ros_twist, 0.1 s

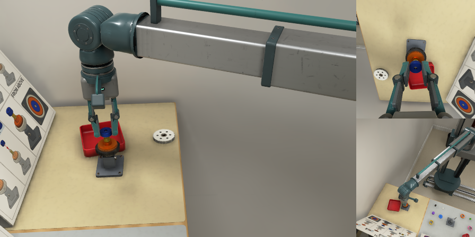R 855 -358 109, 0 0 -100, 99 12 0, 25. Camera 733 430 634, -4 -84 -54, -100 5 -1

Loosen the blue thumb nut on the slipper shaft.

twist: {linear: {x: 0.000, y: 0.000, z: 0.000}, angular: {x: 0.00, y: 0.00, z: 2.09}}
gripper: {position: 0.000}
